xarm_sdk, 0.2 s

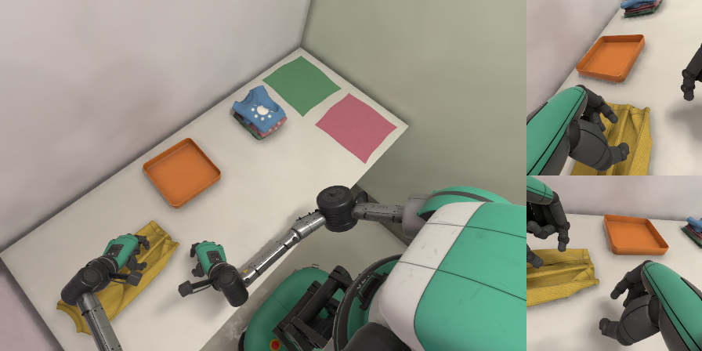R 451 193 84, 26 31 -92, 83 -56 4, 18, tips 15 24 125, 15 70 125, 7 43 74, -10 40 66, -21 39 60. L 556 277 101, -18 -19 -97, -68 73 -1, 19, tips 15 -23 124, 16 -71 125, 6 -44 74, -10 -40 66, -21 -39 60. Base. Camera 243 252 992, 26 -39 -88, -72 -69 10
right.set_servo_cartesian([451.1, 193.3, 83.9, 177.2, -23.6, 57.3])
right.set_gripper_position(161)
right.move_thumb(15.1, 23.6, 124.6)
right.move_index(15.1, 70.3, 125.3)
right.move_middle(6.5, 43.3, 74.2)
right.move_ring(-10.1, 40.1, 65.9)
right.move_little(-21.4, 38.9, 59.7)
left.set_servo_cartesian([556.5, 277.2, 101.5, -179.1, -15.1, -137.2])
left.set_gripper_position(168)
left.move_thumb(15.1, -23.3, 124.2)
left.move_index(15.5, -70.6, 124.9)
left.move_middle(6.5, -43.8, 74.5)
left.move_ring(-9.8, -40.3, 66.0)
left.move_little(-21.3, -38.9, 59.5)
base.move(0.0, 0.0, 0.0)

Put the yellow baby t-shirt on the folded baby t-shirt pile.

right.set_servo_cartesian([439.2, 197.3, 80.4, 178.9, -23.2, 52.6])
right.set_gripper_position(163)
right.move_thumb(15.2, 23.4, 124.6)
right.move_index(14.7, 70.8, 125.5)
right.move_middle(6.5, 43.7, 74.8)
right.move_little(-21.1, 38.9, 59.8)
left.set_servo_cartesian([546.8, 255.4, 94.3, -179.7, -17.3, -142.5])
left.set_gripper_position(166)
left.move_thumb(15.3, -23.3, 124.4)
left.move_index(15.7, -70.5, 125.2)
left.move_middle(6.4, -43.8, 74.5)
left.move_ring(-9.9, -39.9, 65.3)
left.move_little(-20.9, -38.8, 58.8)
base.move(-0.1, 0.0, 0.0)
